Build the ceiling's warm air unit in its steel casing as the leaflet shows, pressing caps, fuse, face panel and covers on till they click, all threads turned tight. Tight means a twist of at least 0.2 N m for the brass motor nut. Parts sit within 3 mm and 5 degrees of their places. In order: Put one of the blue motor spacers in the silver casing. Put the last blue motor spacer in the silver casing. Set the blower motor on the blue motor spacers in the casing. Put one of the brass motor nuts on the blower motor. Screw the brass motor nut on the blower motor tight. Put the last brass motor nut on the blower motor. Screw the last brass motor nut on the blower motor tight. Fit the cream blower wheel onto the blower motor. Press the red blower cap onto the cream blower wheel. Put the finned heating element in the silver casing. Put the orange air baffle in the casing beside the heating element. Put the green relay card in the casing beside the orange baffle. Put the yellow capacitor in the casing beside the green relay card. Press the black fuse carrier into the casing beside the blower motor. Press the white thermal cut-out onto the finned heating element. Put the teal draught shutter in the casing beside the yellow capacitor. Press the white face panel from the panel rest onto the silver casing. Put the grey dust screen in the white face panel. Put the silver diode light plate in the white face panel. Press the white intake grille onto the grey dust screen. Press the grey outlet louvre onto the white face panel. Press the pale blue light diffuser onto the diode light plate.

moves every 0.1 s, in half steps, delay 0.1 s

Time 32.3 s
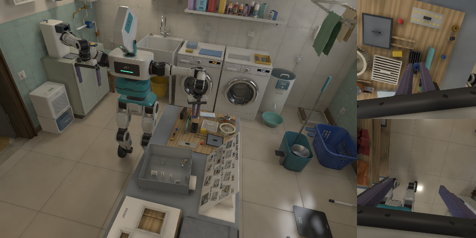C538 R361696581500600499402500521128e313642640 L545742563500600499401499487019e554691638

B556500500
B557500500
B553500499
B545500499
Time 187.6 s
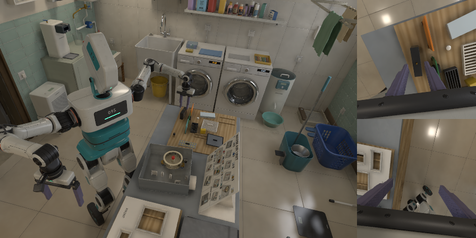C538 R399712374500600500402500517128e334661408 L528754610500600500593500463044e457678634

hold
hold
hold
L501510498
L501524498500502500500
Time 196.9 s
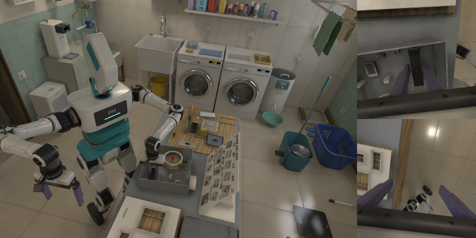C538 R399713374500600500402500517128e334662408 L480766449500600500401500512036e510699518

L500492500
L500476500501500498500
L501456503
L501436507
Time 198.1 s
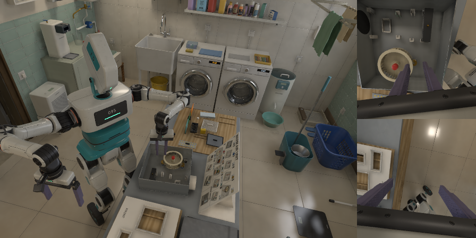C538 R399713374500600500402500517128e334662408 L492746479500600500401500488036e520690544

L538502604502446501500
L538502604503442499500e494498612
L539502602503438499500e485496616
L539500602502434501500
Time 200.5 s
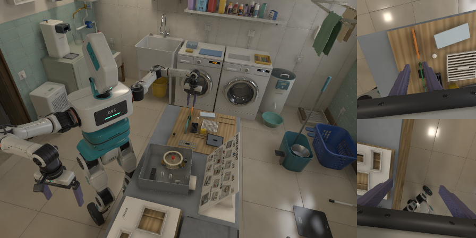C538 R399712374500600500402500517128e334661408 L542747613499600500597501474036e470691632

L524528558501496498500
L514530530
L506526510
L502514501
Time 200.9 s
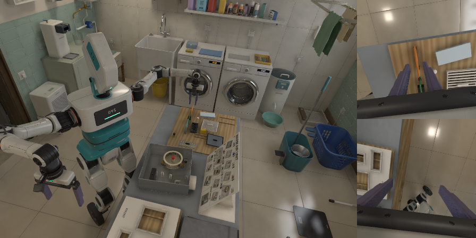C538 R399712374500600500402500517128e334661408 L546753624499600500597500478036e472691632

hold
hold
L500512500501500498488
L500524500
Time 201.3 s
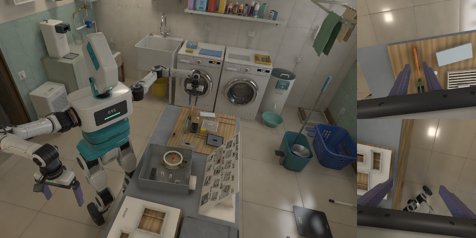C538 R399713374500600500402500517128e334661408 L546754624500600500597500477036e472691632

L501534498
L501538498
L501532498
L500522500e504510500
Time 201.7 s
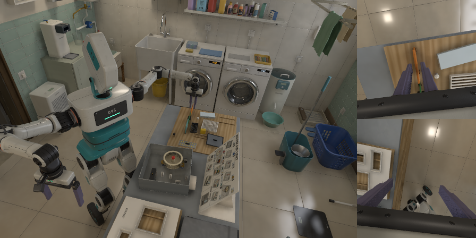C538 R399712374500600500402500517128e334661408 L546762624500600501597500477024e471691632

L500512500
hold
hold
hold
L500500500500500500477
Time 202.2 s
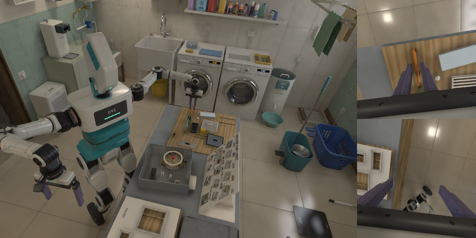C538 R399712374500600500402500517128e334661408 L546764623501600501597499477024e471693632

hold
hold
hold
hold
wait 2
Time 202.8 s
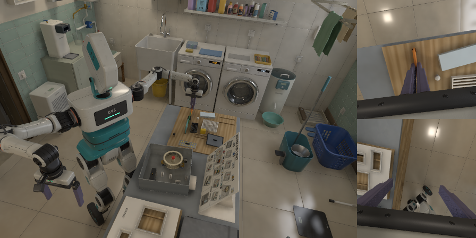C538 R399712374500600500402500517128e334661408 L546764623501600501597499477004e471693632

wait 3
L500490500
L500472500499500502500
L500448500
L500424500
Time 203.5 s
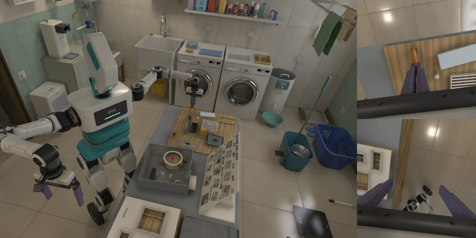C538 R399712374500600500402500517128e334661408 L546760624500600500597500478004e472692632

L497414489e508492497
L490416468e506482497
L484430444500504500500e499462497
L475450422501512503500e497460496
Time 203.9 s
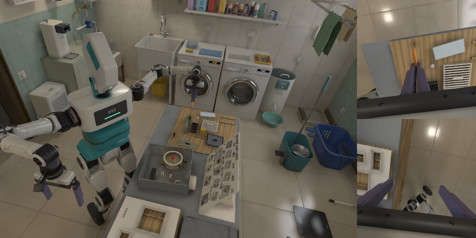C538 R399713374500600500402500517128e334661408 L545742619500600500597500477004e472689632

L471468404499520502500e500464496
L469486396497526501500
L469496396497534501500
L469500396497542501500
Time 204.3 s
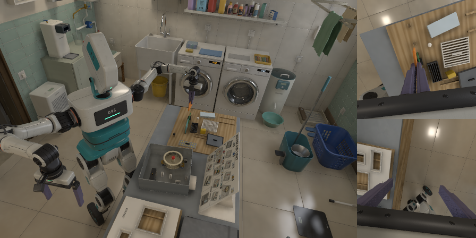C538 R399712374500600499402500517128e334661408 L539736598500600501592500461004e472682631

L469500396499548502500
L469502396499554502500
L469502396497558501500
L469502396497562501500
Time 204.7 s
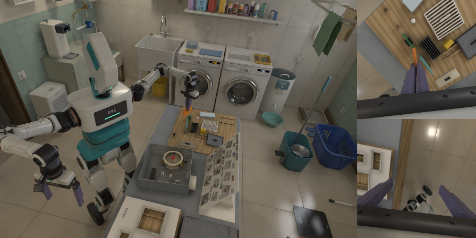C538 R399713374500600499402500517128e334661408 L531736572500600501567500426004e482684627

L471500397499568502500
L471500397499570502500
L468502397499572502500
L468502397497574501500
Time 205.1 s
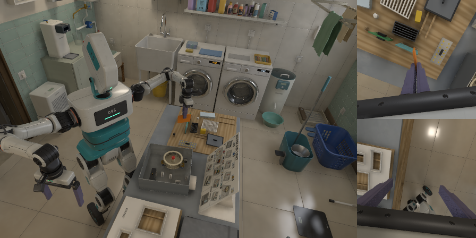C538 R399712374500600499402500517128e334661408 L525736552500600501526501404004e493687619

L471500397497574501500
Re500498500 L471500397499574502500e568524414
L471502397500576500500
L471500397498574499500
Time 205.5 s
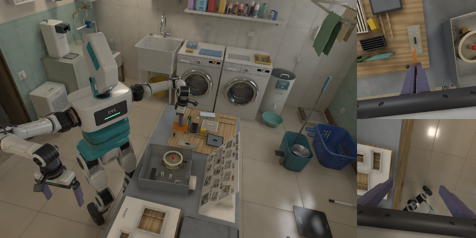C538 R399712374500600499402500517128e334661408 L518736529499600501469501405004e509694602

L466502397497572501500e544504403
L468500397497572501500e534484405
Re500498500 L468498397497570501500e525470405
L470500398498566499500e517464407
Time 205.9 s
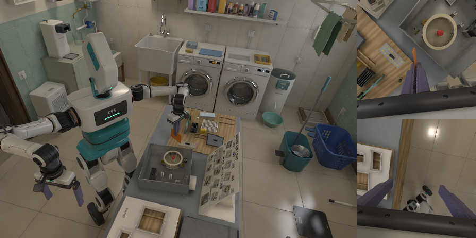C538 R399712374500600499402500517128e334661408 L511736507499600501423500436004e519694580

L471502397498560499500e510466404
L469502396497556501500e503478400
L469502396497552501500e496488403
L471502397497546501500
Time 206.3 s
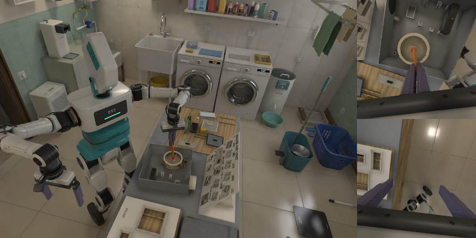C538 R399713374500600499402500517128e334661408 L504737484500600501403500477004e522687557

L471502397497540501500
L470508398498534499500
L470520401498524499500
L471534404497516501500
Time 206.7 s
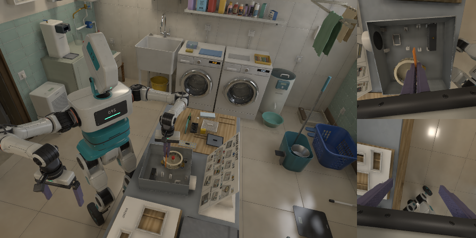C538 R399712374500600499402500517128e334661408 L498738462500600501400500506004e518686534

L477550423497510501500
L486562450
L493560474
L500548491
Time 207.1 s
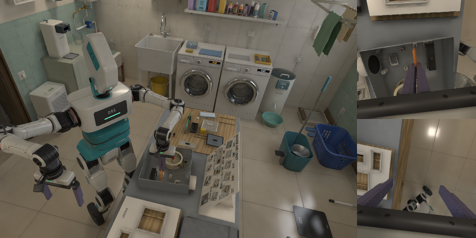C538 R399713374500600499402500517128e334661408 L493749447500600501401500512004e511690519

L501528498
L500512500
hold
hold
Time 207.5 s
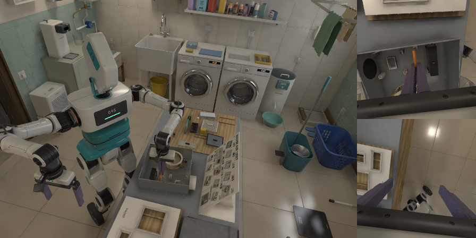C538 R399712374500600500402500517128e334661408 L493754446500600500401500512004e511694519

hold
L499504502
L498510504
L496512503
L496510503
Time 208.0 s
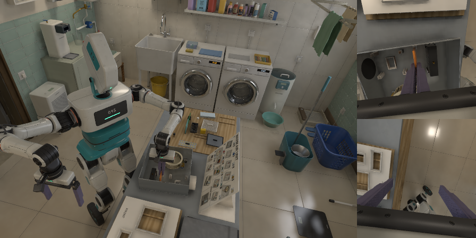C538 R399712374500600500402500517128e334661408 L493756447500600500401500512004e511694519

L499510502
L500512500
L500512500
L500510500
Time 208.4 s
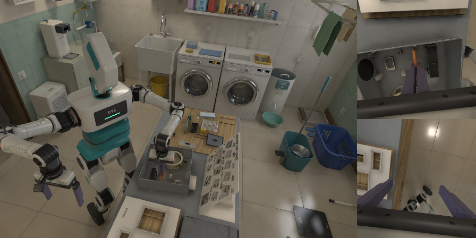C538 R399712374500600500402500517128e334661408 L493758447499600500401499512004e511696520

L500510500
L500512500
L500512500
L500510500
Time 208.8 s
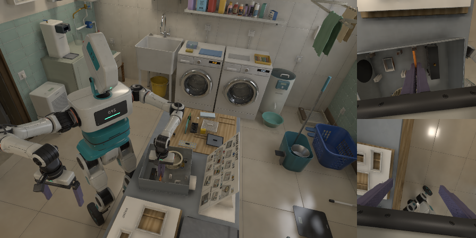C538 R399712374500600500402500517128e334661408 L493761447500600500401500512004e511697520

L500510500
L500512500
L500512500
L500510500
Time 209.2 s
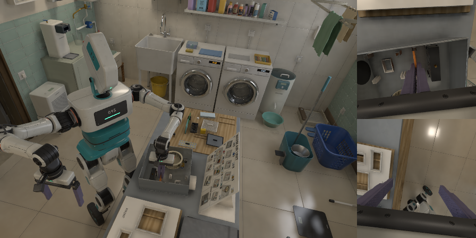C538 R399712374500600500402500517128e334661408 L493763447500600500401500512004e511698520

L500510500
L500512500
hold
hold
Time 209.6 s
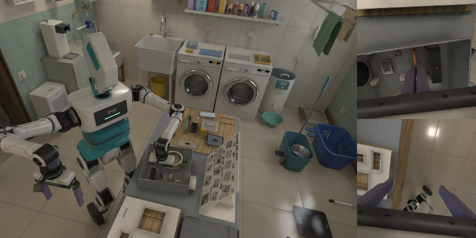C538 R399712374500600500402500517128e334661408 L493765447500600500401500512004e511699520

L500502500
hold
hold
L500502500501502498518
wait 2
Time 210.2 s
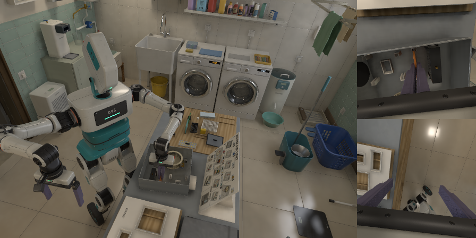C538 R399712374500600500402500517128e334661408 L493765447500600500401500513004e511699520

hold
hold
hold
L500492500
L500474500
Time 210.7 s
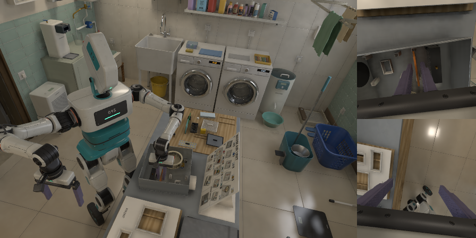C538 R399712374500600500402500517128e334661408 L493765447500600500401500513022e511699520

L502452505
L506432514
L512428533
L520440560
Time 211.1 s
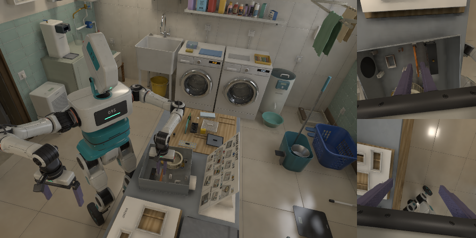C538 R399713374500600500402500517128e334661408 L494752451501600500401500513022e513693523

L526458584
L531474600
L534486603
L533496605502502501500
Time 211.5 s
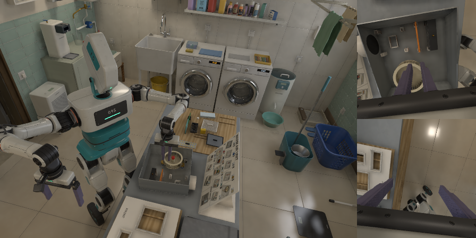C538 R399712374500600500402500517128e334661408 L500745471501600499401501513022e520691542

L533502605
L535502606504502502500
L535502606504504502500
L533504605
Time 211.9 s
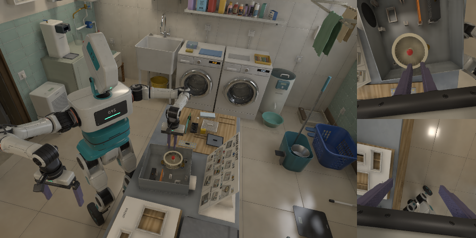C538 R399712374500600500402500517128e334661408 L507745491500600500401500514022e522692560

L533502605503502499500
L533500605503504499500
L533500605
L534502603502502501500
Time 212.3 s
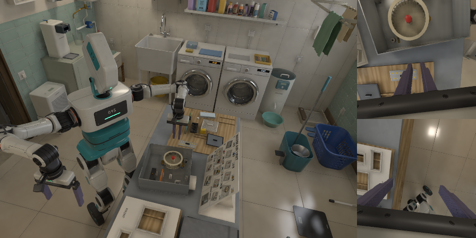C538 R399713374500600500402500517128e334661408 L515745517501600500401501517022e515693591

L534502603502504501500
L534500603
L533500605500502500500
L533502605502504501500
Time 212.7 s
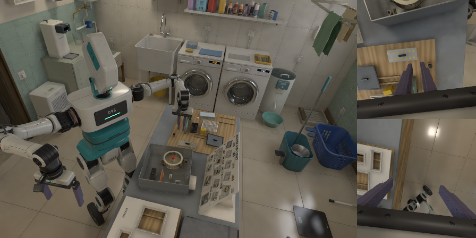C538 R399713374500600500402500517128e334661408 L522745537500600500402500519022e506692606

L534502603
L536500604501502498500e437502555
L536500604501502498500e439506547
L534502603
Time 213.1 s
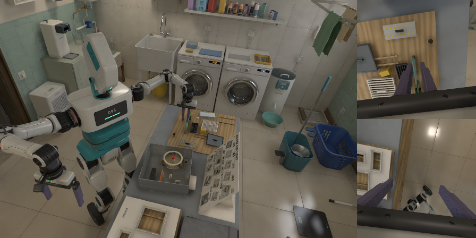C538 R399713374500600500402500517128e334661408 L529746560501600500402501521022e491692621

L534504603502502501500
L534508603
L531512595e462504521
L525522581
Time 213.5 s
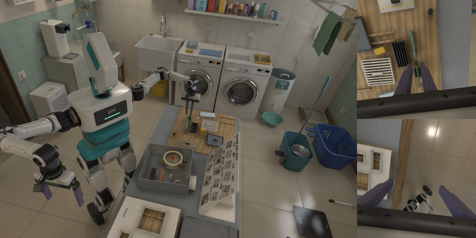C538 R399713374500600500402500517128e334661408 L537747583500600500403500522022e479691628

L520528558
L511532531
L503526511
hold
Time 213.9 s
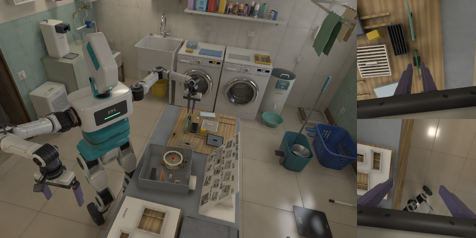C538 R399712374500600500402500517128e334661408 L540753594500600500403500522022e475692630

hold
hold
hold
L500512500
L499524502
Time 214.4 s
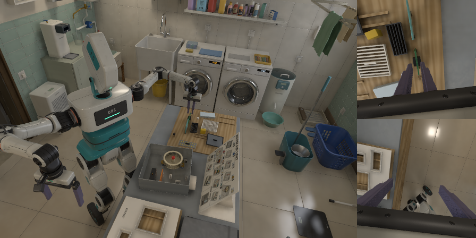C538 R399712374500600500402500517128e334661408 L540754594500600501403500522022e475692631

L496534503
L499538502
L500532500
L500522500
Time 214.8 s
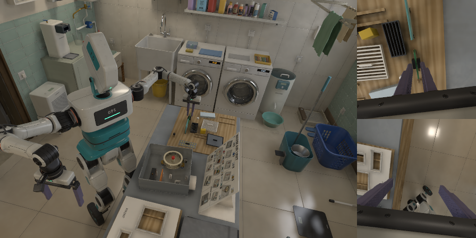C538 R399712374500600500402500517128e334661408 L540761594500600501403500522022e474691631

L500512500e499510502
Le497508501
hold
hold
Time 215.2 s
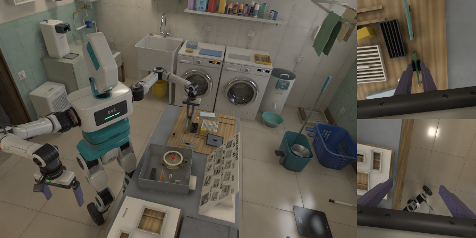C538 R399713374500600500402500517128e334661408 L540764594500600501403500522022e474692631

L500498500500500500478
hold
L500500500
hold
hold
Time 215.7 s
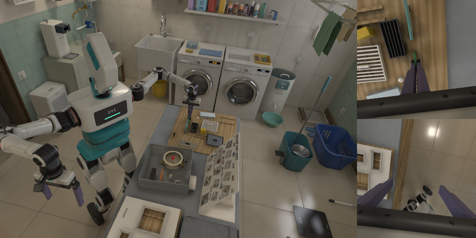C538 R399712374500600500402500517128e334661408 L540764594500600501403500522003e474692631

hold
L500498500
L500482500
L500462500497500501500
L498438499
L499420497500500500500
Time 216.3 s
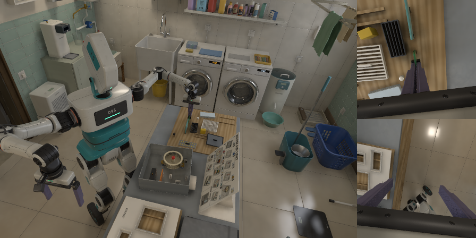C538 R399712374500600500402500517128e334661408 L540760594500600500403500522003e474692631

L497412489
L495412475e518486491
L488428449e525468486
L482450423e533464481
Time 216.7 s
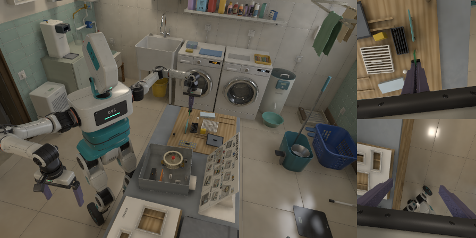C538 R399712374500600499402500517128e334661408 L539741592501600500402501522003e476690630

L478472405
L479486399500498500500
L477494398
L477500398497498501500
